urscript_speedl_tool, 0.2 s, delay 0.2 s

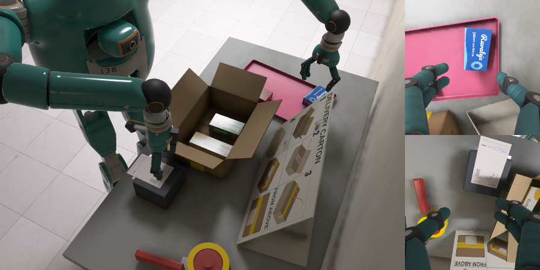R -100 781 552, 0 100 1, 21 -1 98, 69, tips 0 -44 145, 12 42 147, -12 42 147. L 394 879 957, -2 100 0, 70 1 -71, 73, tips 0 46 145, 12 -44 147, -12 -44 146. Base. Camera 993, 0 77 63, 100 0 0

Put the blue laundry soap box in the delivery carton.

speedl(in_tool([0.000, 0.000, 0.000, 0.00, 0.00, 0.00]), a=5) # right
rq_move(114) # right
set_thumb([0.000, 0.000, 0.000]) # right
set_index([0.000, 0.000, 0.000]) # right
set_middle([0.000, 0.000, 0.000]) # right
speedl(in_tool([0.000, 0.000, 0.000, 0.00, 0.00, 0.00]), a=5) # left
rq_move(107) # left
set_thumb([0.000, 0.000, 0.000]) # left
set_index([0.000, 0.000, 0.000]) # left
set_middle([0.000, 0.000, 0.000]) # left
set_base([0.000, 0.000, 0.00])
